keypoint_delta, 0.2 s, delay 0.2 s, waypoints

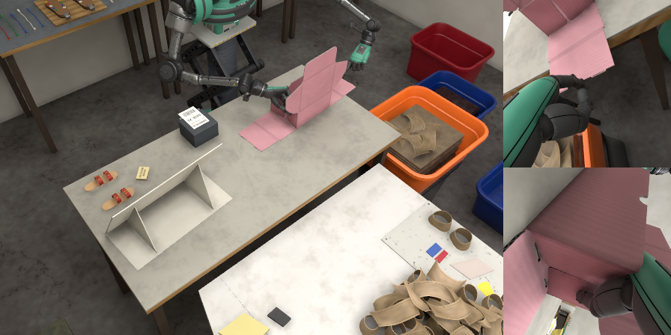R 171 1278 1400, 57 42 -70, 77 2 64, 0, tips 16 40 124, 17 51 125, 6 45 62, -10 43 56, -22 42 51. L 491 1332 1748, 3 100 6, 57 -7 82, 0, tips 33 -78 95, 29 -110 121, 5 -40 64, -10 -38 58, -22 -38 54. Base. Camera 1341, 1 76 65, 100 -1 0

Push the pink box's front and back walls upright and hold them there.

R499513501502492497502492497t503530485i507470483m500500500r500499500l501499500 L497503499500500501500500501t500500500m500500500r500500500l500500500 B500500500
